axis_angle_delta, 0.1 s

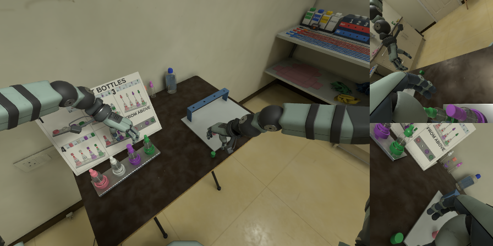R 519 -126 116, -1 0 -100, 78 63 -1, 56, tips 12 5 105, 20 74 106, 5 74 105, -8 34 55. L 493 218 165, -5 -2 -100, 12 99 -2, 49, tips 12 -8 104, 20 -70 105, 5 -70 105, -8 -34 55. Base. Head 0 48. Camera 134 0 661, 67 0 -75, 0 -100 0

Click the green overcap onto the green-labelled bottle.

right position: 0.0 0.0 -2.2; gripper: 5.5; thumb: 0.0 0.0 0.0; index: 0.0 0.1 0.0; middle: 0.0 -0.2 0.0; ring: 0.0 0.0 0.0
left position: 0.0 0.0 0.0; gripper: 5.0; thumb: 0.0 0.0 0.0; index: 0.0 0.0 0.0; middle: 0.0 0.0 0.0; ring: 0.0 0.0 -0.1
base: 0.0 0.0 0.0
